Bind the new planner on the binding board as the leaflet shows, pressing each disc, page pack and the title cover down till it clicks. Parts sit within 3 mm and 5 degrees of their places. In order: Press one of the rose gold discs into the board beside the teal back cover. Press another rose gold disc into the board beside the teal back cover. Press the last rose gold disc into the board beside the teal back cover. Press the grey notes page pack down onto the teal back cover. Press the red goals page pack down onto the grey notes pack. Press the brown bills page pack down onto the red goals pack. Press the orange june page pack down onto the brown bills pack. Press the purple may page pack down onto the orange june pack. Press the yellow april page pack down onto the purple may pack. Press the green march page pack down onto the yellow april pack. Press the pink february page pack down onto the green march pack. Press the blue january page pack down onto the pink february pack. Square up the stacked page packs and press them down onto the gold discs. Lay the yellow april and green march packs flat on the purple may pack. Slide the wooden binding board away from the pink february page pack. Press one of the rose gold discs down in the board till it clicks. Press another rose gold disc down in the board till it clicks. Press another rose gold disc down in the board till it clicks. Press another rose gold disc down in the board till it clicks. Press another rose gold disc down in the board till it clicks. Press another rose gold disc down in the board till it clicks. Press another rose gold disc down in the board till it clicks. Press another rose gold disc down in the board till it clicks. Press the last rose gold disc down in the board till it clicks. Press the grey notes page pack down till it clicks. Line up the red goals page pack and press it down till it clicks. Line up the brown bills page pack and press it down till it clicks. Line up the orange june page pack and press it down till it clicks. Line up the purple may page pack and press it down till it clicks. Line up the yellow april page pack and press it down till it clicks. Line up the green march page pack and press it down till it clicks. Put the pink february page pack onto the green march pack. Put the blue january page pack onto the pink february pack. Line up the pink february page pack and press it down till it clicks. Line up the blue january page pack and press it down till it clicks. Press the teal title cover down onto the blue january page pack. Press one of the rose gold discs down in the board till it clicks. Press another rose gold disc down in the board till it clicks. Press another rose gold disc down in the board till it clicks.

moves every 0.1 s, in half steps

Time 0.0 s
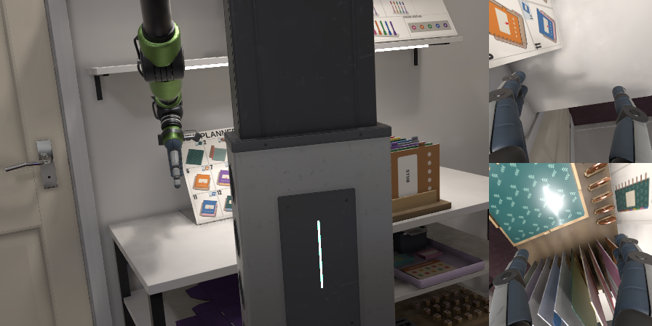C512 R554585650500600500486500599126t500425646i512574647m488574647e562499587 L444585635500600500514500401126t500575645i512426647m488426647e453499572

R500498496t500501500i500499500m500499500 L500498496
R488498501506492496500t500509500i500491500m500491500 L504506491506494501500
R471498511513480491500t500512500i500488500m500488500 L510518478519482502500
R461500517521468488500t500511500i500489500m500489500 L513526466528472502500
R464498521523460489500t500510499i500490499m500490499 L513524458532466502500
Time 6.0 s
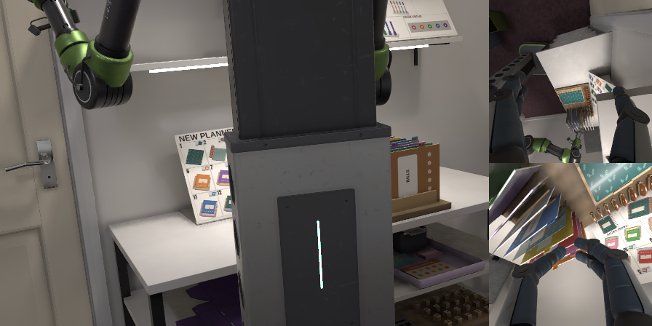C512 R569556650504594534401500512012t500485646i512514647m488514647e566521550 L394499601521598501493500600126t500575645i512426647m488426647e424509543

hold
B500499501
B497494509
B494485522
B489474537
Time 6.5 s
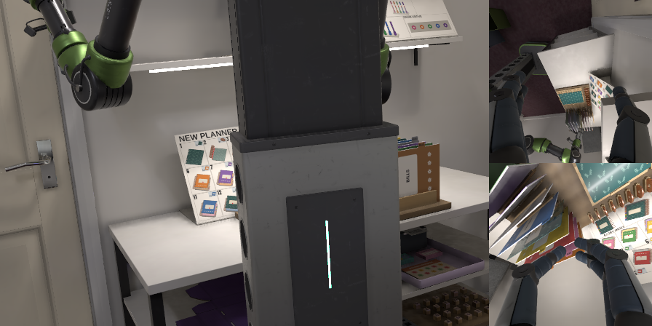C512 R566556651503594534400500508012t500485646i512514647m488514647e567521550 L392499596521598502489501599126t500575645i512426647m488426647e425509540

B486463551
L514492493 B483455562
B482449570
B481446575
B481444577
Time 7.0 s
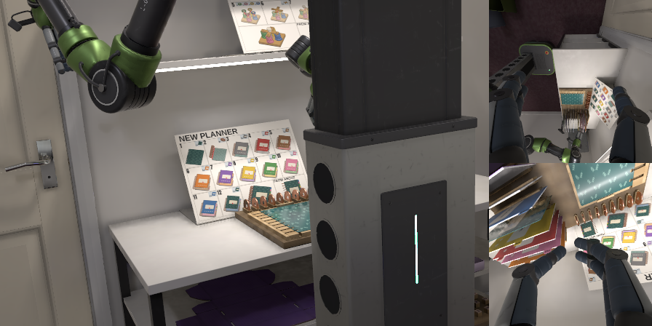C512 R555555653495594534401500485012t500485646i512514647m488514647e578521555 L400498558519598507466500594126t500575645i512426647m488426647e442509515

B481446576
B483450571
B484456563
B487463552
B489473538
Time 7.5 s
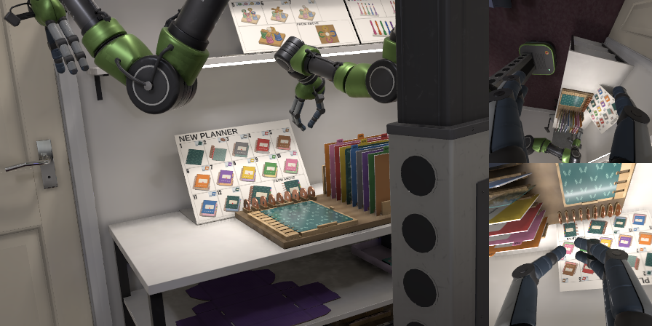C512 R543556653487594532407500463012t500485646i512514647m488514647e587521564 L413498527517598511446500584126t500575645i512426647m488426647e464509492

B494484523
B497494509
hold
hold
hold
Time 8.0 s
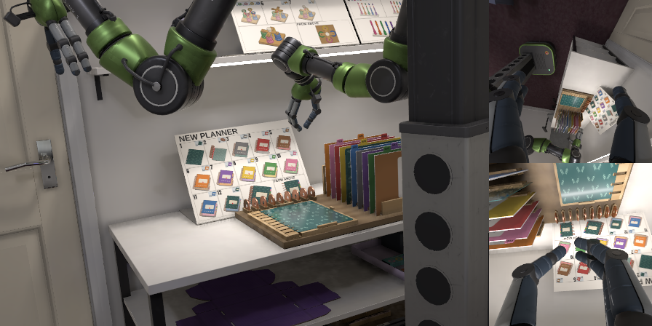C512 R540556653487594531408500461012t500485646i512514647m488514647e588521566 L413499523517598511444500583126t500575645i512426647m488426647e469509488

hold
hold
hold
hold
hold
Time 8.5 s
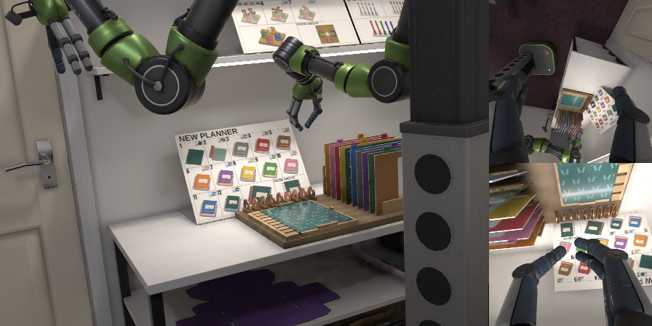C512 R541556653486594531408500461012t500485646i512514647m488514647e588521565 L414498523517598511444500583126t500575645i512426647m488426647e469509488

hold
hold
hold
hold
R504504500 L504502500
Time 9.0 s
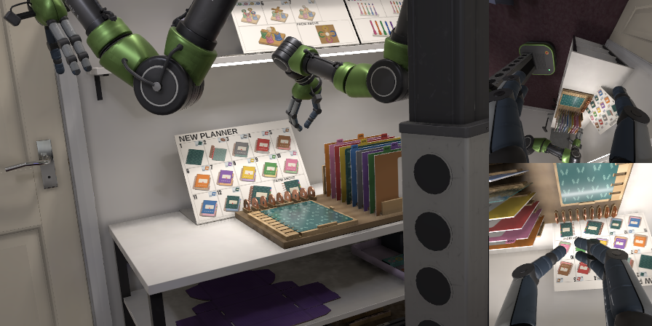C512 R541556653487594531408500461012t500485646i512514647m488514647e588521565 L414499523517598511444500583126t500575645i512426647m488426647e469509488

R503516499e498516504 L504514500e499516502
R503532499e497534503 L503532499e499534502
R503550499e498550504 L503550499e499550502
R502562501e499554502 L503562499e504558500
R502564501e499554502 L503562499e504558500
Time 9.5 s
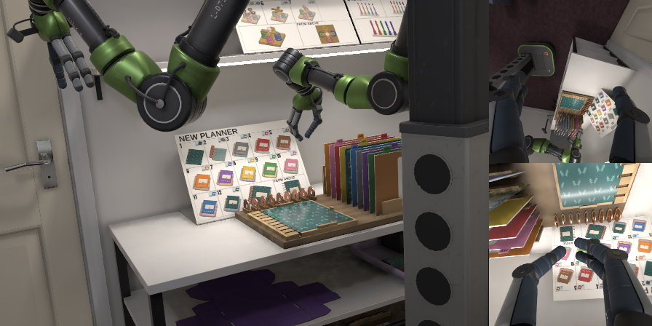C512 R541565653487594531408500461012t500485646i512514647m488514647e588528565 L414508523517598511444500583126t500575645i512426647m488426647e469516488

R503560499e499554502 L503560499e504556500
R503552499e499552502 L503552499e499552502
R503550499e499552502 L503550499e499552502
R503550499e499552502 L503548499e499552502
R503550499e499552502 L503548499e497550501
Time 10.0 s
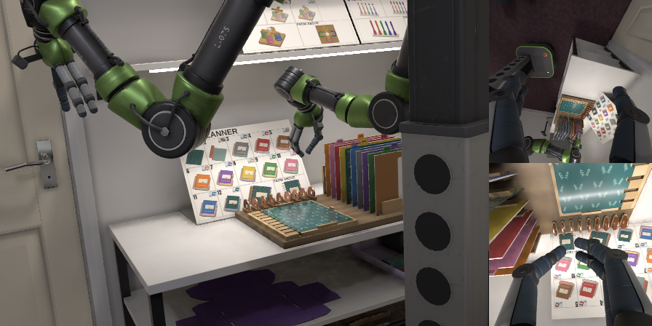C512 R541577653487594531408500461012t500485646i512514647m488514647e589540565 L414520523517598511444500583126t500575645i512426647m488426647e470528488

R503550499e499552502 L503550499e499552502
R503548499e497552503 L504548500e497550503
R503540499e496552505 L504540500e492548503
R503526499e496538505 L504524500e491534505
hold
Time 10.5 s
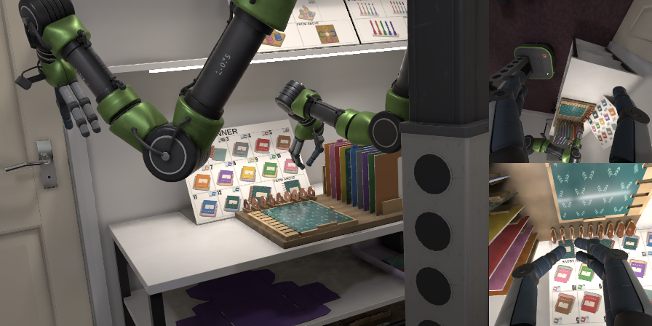C512 R541585653487594531408500461012t500485646i512514647m488514647e588551565 L414528523517598511444500583126t500575645i512426647m488426647e469539488

hold
L503500499
hold
hold
R501502503 L503502499
R507510514 L503518499
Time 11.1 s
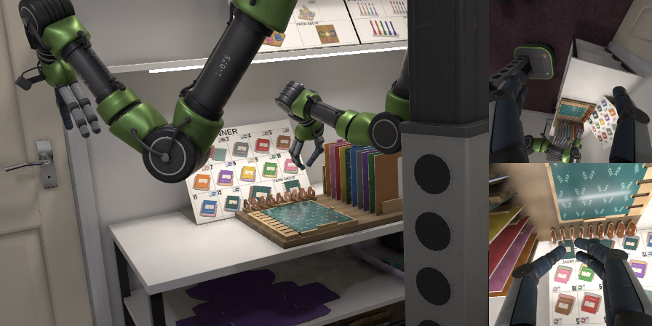C512 R541586653487594531408500461012t500485646i512514647m488514647e588551565 L414529523517598511444500583126t500575645i512426647m488426647e469539488

R512522532 L503542499
R521542556497498501500 L503578499
R527556576497498503500 L503608499
R530566584497496503500 L503630499
R529568580 L503638499
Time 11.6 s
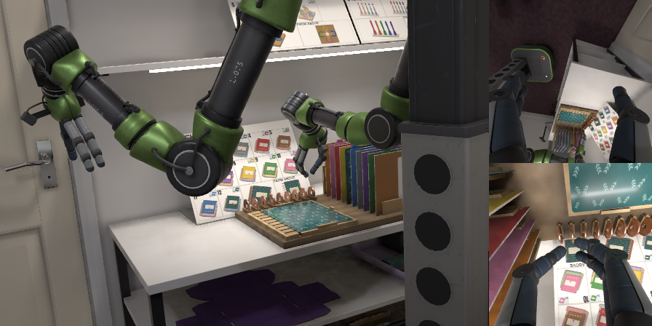C512 R545596667485595529409498459012t500485646i512514647m488514647e587549572 L414549523518598511444501583126t500575645i512426647m488426647e479545486

R524566557499498502500 L503640499
R518562533 L503640499
R510554511 L503640497
R505546503 L503640497
R502532501 L502638496
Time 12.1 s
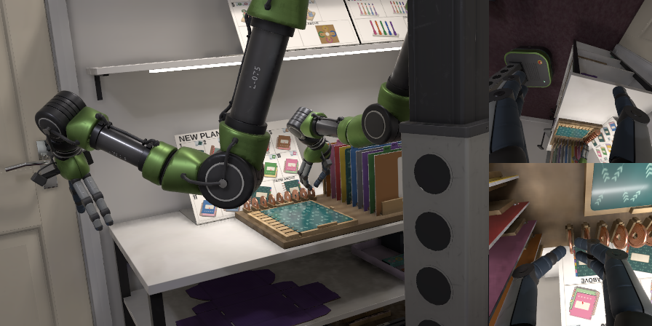C512 R548608673484595528409498459012t500485646i512514647m488514647e587547577 L414579523518598511444501583126t500575645i512426647m488426647e493551482

R502520501 L501632498
R502510501 L501610498
L503582499
L503546499
hold
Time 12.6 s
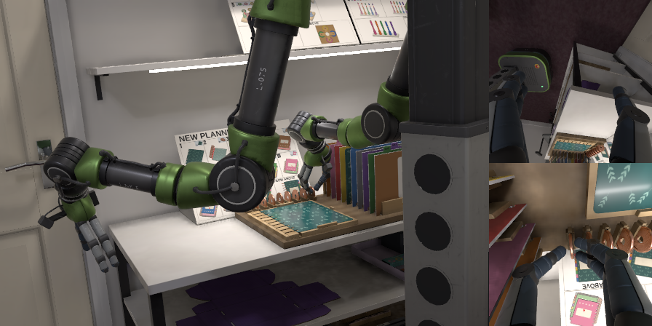C512 R548611673485595529409498459012t500485646i512514647m488514647e586547577 L414599523518598511444501583126t500575645i512426647m488426647e498553481

hold
R501498498
hold
hold
hold
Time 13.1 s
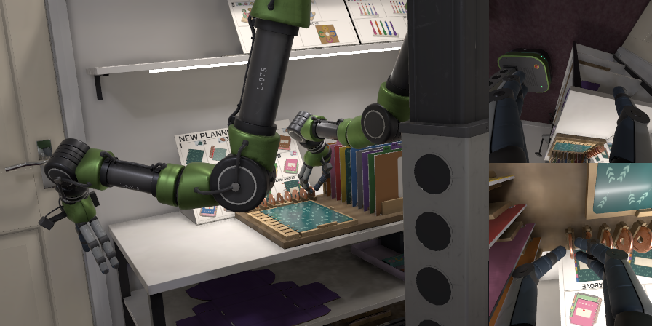C512 R548611673485595529409498459012t500485646i512514647m488514647e586547577 L414599523517598511444500583126t500575645i512426647m488426647e498553481

L501496498
R503498497
L501494498
R503498497
hold
hold
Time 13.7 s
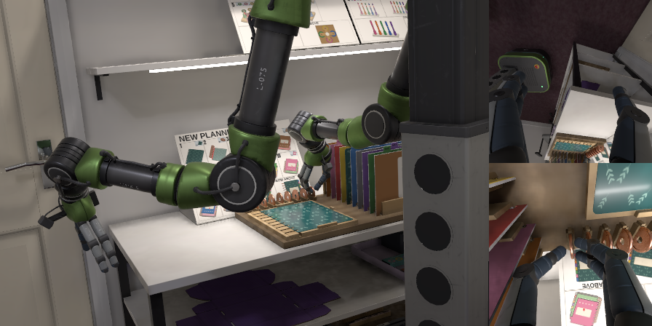C512 R548610673484595529409498459012t500485646i512514647m488514647e587547577 L414598523517598511444500583126t500575645i512426647m488426647e498553481

hold
Rt500504500i500495500m500495500
Rt500505500i500494500m500494500
Rt500505500i500494500m500494500
Rt500505500i500494500m500494500
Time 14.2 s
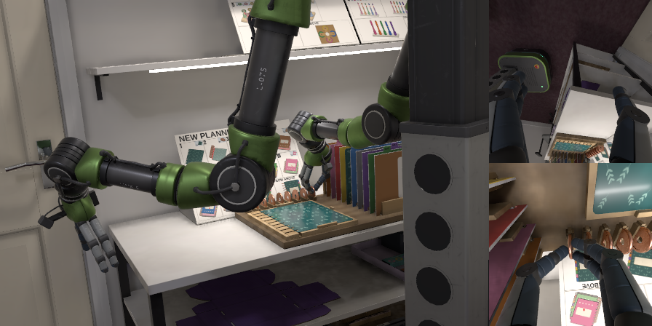C512 R548610673484595529409498459003t500489646i512510647m488509647e587547577 L414598523517598511444500583126t500575645i512426647m488426647e498553481

R503496499t500501499i500498499m500499499
R503484499t500511494i500490495m500491495
R501470498t500522487i500482490m500482490
R500454491500494500500t500529482i500476487m500477488
R498450479500488500500t500527483
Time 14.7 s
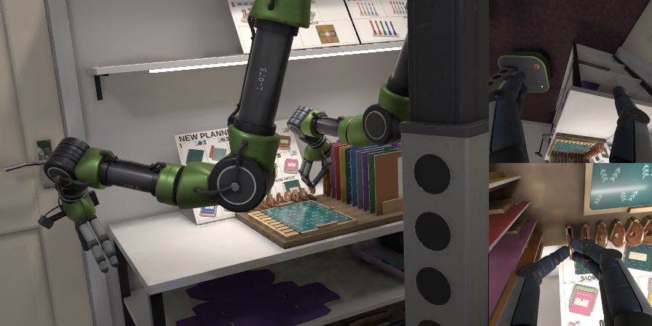C512 R548605672484595528410498457000t500492644i512508646m488508646e587548576 L414598523517598511444500583126t500575645i512426647m488426647e498553481

R496462456498474499500m500477488
R494478438498464499500
R490492425496456498500t500525485
R490496421498452499500
R490498421496450498500
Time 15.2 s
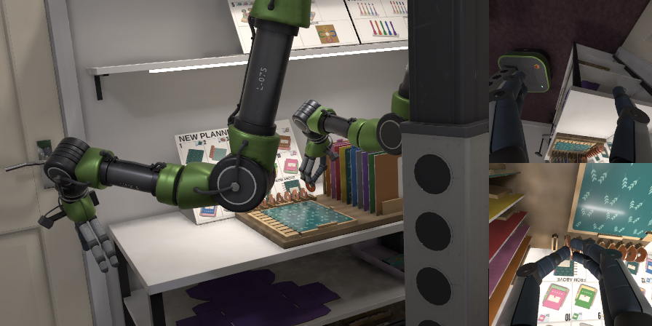C512 R545601658478595521425498434000t500492643i512508646m488508646e593552565 L414598523517598511444500583126t500575645i512426647m488426647e498553481

R491500419496450500500
R490500421496452500500
R491500419496452500500
R488498420498452499500
R488498420498452499500
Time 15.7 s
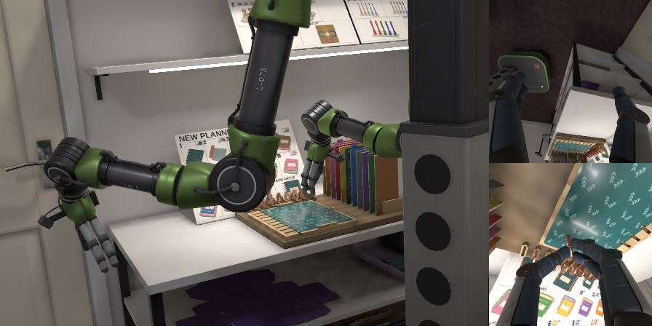C512 R543601641473596510453496412000t500492643i512508646m488508646e601555552 L414598523517598511444500583126t500575645i512426647m488426647e498553481

R490498421498452499500
R491500419496450500500
R491500419496450500500
R488500420496452500500
R488498420496452498500
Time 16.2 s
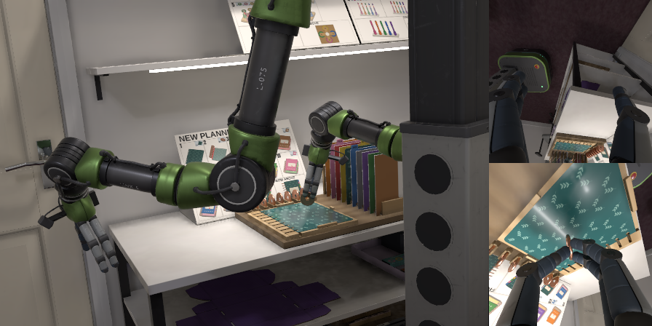C512 R540601623473596498488494401000t500492643i512508646m488508646e608556543 L414598523517598511444500583126t500575645i512426647m488426647e498553481

R488498420496452498500
R490498421496450498500
R488500420496452500500
R488498420496452500500t500524486i500476487m500476487
R488500422496452500500
